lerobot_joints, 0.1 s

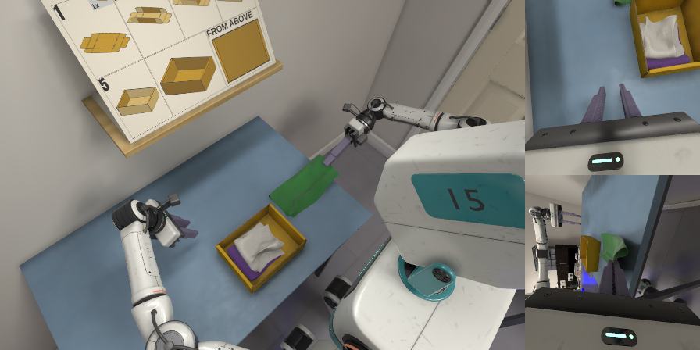R joints 63 76 -81 80 -27 74 -13, 440 -306 64, 8 89 -44, -4 -44 -90, 2. L joints 91 34 -93 57 -63 82 -76, 590 190 76, -5 -42 -91, -99 11 0, 33. Torso joints 292. Base. Camera 184 331 969, 36 -41 -84, -73 -68 2
{"right_j1.pos": 62.9, "right_j2.pos": 75.9, "right_j3.pos": -81.3, "right_j4.pos": 79.9, "right_j5.pos": -26.5, "right_j6.pos": 74.1, "right_j7.pos": -13.3, "right_grip.pos": 2, "left_j1.pos": 91.1, "left_j2.pos": 33.7, "left_j3.pos": -93.4, "left_j4.pos": 56.7, "left_j5.pos": -63.5, "left_j6.pos": 81.6, "left_j7.pos": -75.6, "left_grip.pos": 26, "t1.pos": 291.5, "forward.pos": 0.0, "left.pos": 0.0, "turn_left.pos": 0.0}

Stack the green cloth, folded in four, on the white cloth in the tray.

{"right_j1.pos": 69.1, "right_j2.pos": 78.2, "right_j3.pos": -79.9, "right_j4.pos": 88.2, "right_j5.pos": -34.8, "right_j6.pos": 72.0, "right_j7.pos": -1.0, "right_grip.pos": 0, "left_j1.pos": 91.1, "left_j2.pos": 33.7, "left_j3.pos": -93.4, "left_j4.pos": 56.7, "left_j5.pos": -63.5, "left_j6.pos": 81.6, "left_j7.pos": -75.5, "left_grip.pos": 26, "t1.pos": 291.4, "forward.pos": 0.0, "left.pos": 0.0, "turn_left.pos": 0.0}
